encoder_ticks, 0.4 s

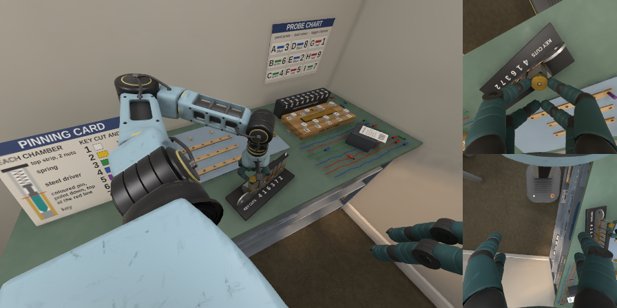R joints 128 29 -82 115 132 -98 2, 282 -43 406, 0 0 -100, 0 100 0, 112, tips 19 -66 131, 19 66 131, -19 66 131, -19 -66 131. L joints 18 92 -29 136 -101 82 -164, 336 333 140, 4 7 -100, -86 51 0, 22, tips 19 18 131, 19 -20 131, -19 -6 127, -19 9 127. Torso joints 768. Base. Head 59 47. Camera 94 70 618, 35 58 -73, 86 -51 0
3500,2373,1120,3354,3545,930,2070,112,19,-66,131,19,66,131,-19,66,131,-19,-66,131,2257,3099,1715,3598,896,2982,184,22,19,18,131,19,-20,131,-19,-6,127,-19,9,127,768,0,0,2048,2721,2583

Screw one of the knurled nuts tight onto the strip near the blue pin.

3500,2374,1120,3354,3545,930,2070,112,19,-66,131,19,66,131,-19,66,131,-19,-66,131,2257,3098,1716,3597,897,2983,183,30,19,23,131,19,-24,131,-19,-18,129,-19,19,130,768,0,0,2048,2721,2583
